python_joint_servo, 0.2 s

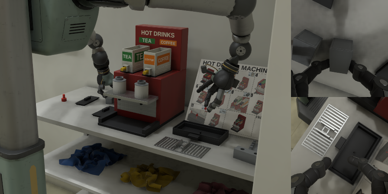R joints 84 49 -105 73 -73 26 72, 525 -322 151, -21 35 -91, 75 65 8, 28, tips 0 -24 144, 23 102 129, 0 22 146, -23 103 129. L joints 78 33 -121 68 -36 -9 63, 664 290 28, 33 1 -94, -39 91 -13, 25, tips 0 22 144, 23 -92 138, 0 -21 146, -23 -91 138. Torso joints 841. Base. Camera -630 -861 576, 77 56 -30, 59 -81 2
right.servo_j([1.458, 0.854, -1.833, 1.266, -1.267, 0.452, 1.255])
right.gripper.move(0.028)
right.move_thumb(0.000, -0.024, 0.144)
right.move_index(0.023, 0.102, 0.129)
right.move_middle(0.000, 0.022, 0.146)
right.move_ring(-0.023, 0.103, 0.129)
left.servo_j([1.360, 0.578, -2.107, 1.185, -0.634, -0.157, 1.093])
left.gripper.move(0.025)
left.move_thumb(0.000, 0.022, 0.144)
left.move_index(0.023, -0.092, 0.138)
left.move_middle(0.000, -0.021, 0.146)
left.move_ring(-0.023, -0.091, 0.138)
torso.move(0.841)
base.move(0.000, 0.000, 0.000)

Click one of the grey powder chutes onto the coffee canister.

right.gripper.move(0.029)
right.move_ring(-0.023, 0.102, 0.129)
left.servo_j([1.360, 0.579, -2.107, 1.184, -0.633, -0.156, 1.092])
left.gripper.move(0.010)
left.move_thumb(0.000, -0.013, 0.125)
left.move_index(0.023, -0.087, 0.142)
left.move_middle(0.000, 0.030, 0.111)
left.move_ring(-0.023, -0.085, 0.142)
